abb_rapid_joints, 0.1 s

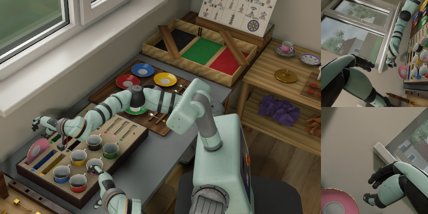R joints 116 31 -75 70 54 -99 116, 784 -29 172, 56 -16 -81, 77 -25 58, 20, tips 12 23 104, 20 56 105, 5 55 105. L joints 29 88 49 113 143 -81 -5, 471 312 329, 58 -26 -77, -30 81 -50, 81, tips 13 10 103, 18 -89 104, 3 -90 105. Torso joints 72. Camera 241 1026 1259, 7 -77 -64, -99 -15 7
T_ROB_R: MoveAbsJ [116.2,31.1,-74.9,69.6,53.8,-98.8,116.3], vmax, fine, tool0;
T_ROB_R: g_MoveTo 20.0;
T_ROB_R: Set_thumb [12.1,22.9,103.9];
T_ROB_R: Set_index [20.3,55.8,105.0];
T_ROB_R: Set_middle [5.1,55.1,104.8];
T_ROB_L: MoveAbsJ [29.2,87.6,48.6,113.5,142.5,-80.8,-5.1], vmax, fine, tool0;
T_ROB_L: g_MoveTo 80.6;
T_ROB_L: Set_thumb [12.7,10.4,103.3];
T_ROB_L: Set_index [17.8,-89.1,104.2];
T_ROB_L: Set_middle [3.4,-89.6,105.2];
Set_torso [72.1];

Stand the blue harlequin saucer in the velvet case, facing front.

T_ROB_R: MoveAbsJ [115.5,42.6,-74.1,83.4,58.4,-96.9,114.0], vmax, fine, tool0;
T_ROB_R: g_MoveTo 20.3;
T_ROB_R: Set_thumb [12.2,22.6,103.9];
T_ROB_R: Set_index [20.3,55.9,105.0];
T_ROB_R: Set_middle [5.5,54.5,104.7];
T_ROB_L: MoveAbsJ [29.1,87.5,48.4,113.6,142.3,-80.6,-5.2], vmax, fine, tool0;
T_ROB_L: Set_thumb [12.7,10.3,103.3];
T_ROB_L: Set_index [17.8,-89.0,104.3];
T_ROB_L: Set_middle [3.4,-89.5,105.3];
Set_torso [73.1];
